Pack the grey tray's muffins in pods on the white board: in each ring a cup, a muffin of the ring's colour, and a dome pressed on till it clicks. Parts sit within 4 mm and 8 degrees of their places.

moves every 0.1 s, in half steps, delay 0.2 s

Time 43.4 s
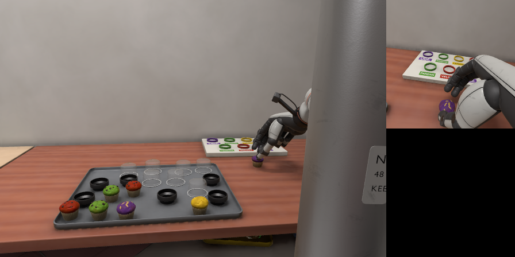C513 R558566473458590516511487599044t521534676i534599678m509599678r486557593l469557583e569455347

R495478501492488470500l500499501
R493484500492488470500
R493490500494486468500l500500501
R492498502495486469500
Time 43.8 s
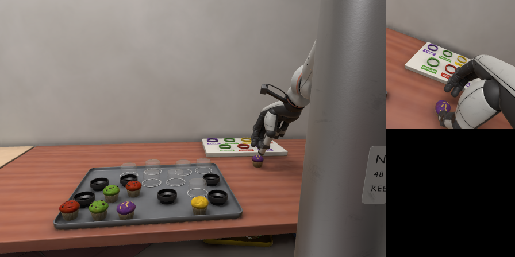C513 R558562473479597507499492600044t521533676i534599678m509599678r486557594l469555584e566454345

R492508502497488470500
R493510500499492478500
hold
hold
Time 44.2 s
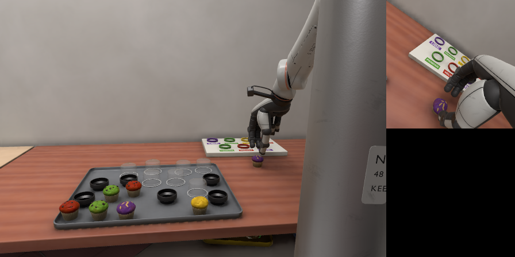C513 R557563474499600504489496599044t521533676i534599678m509599678r486557594l470556585e564455346

hold
hold
hold
R501510498
R504522498
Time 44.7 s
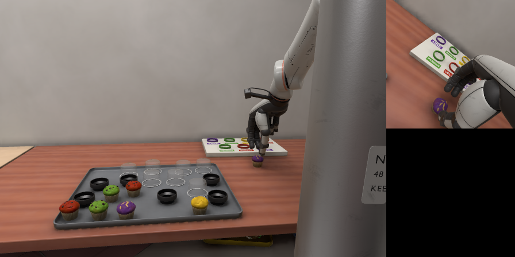C513 R557563474500600504489496599044t521533676i534599678m509599678r486557594l470556585e563455346

R504534498
R501536498500500500500
R499530497
R501520498
